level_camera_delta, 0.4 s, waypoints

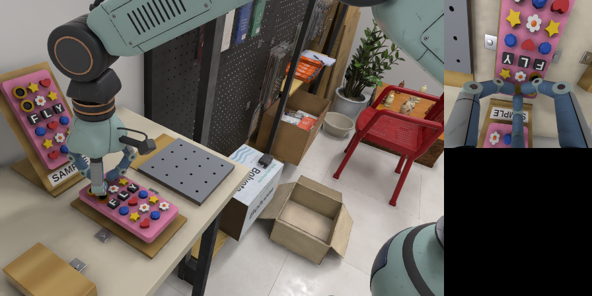R -157 421 410, 0 100 -1, -75 -1 -66, 12, tips 0 -14 132, 12 7 133, -12 7 133. Base. Camera 464, 9 60 79, 99 -15 0

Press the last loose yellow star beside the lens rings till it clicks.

R499487501500501500507t500497500i503501500m497501500 B500500500
